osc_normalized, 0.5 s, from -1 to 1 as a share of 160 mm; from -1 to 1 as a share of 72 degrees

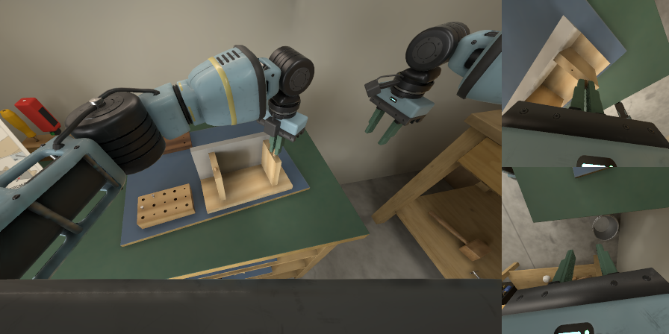R 541 -341 203, 0 1 -100, 95 32 0, 40. L 522 -69 168, 1 2 -100, -66 -75 -2, 6. Base. Head 0 50. Camera 149 0 533, 64 0 -77, 0 -100 0

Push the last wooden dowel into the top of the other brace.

[0.000, 0.000, 0.000, 0.000, 0.000, 0.000, 0.27, 0.005, 0.001, 0.001, -0.001, -0.003, 0.001, 0.71, 0.000, 0.000, 0.000, 0.000, 0.000]
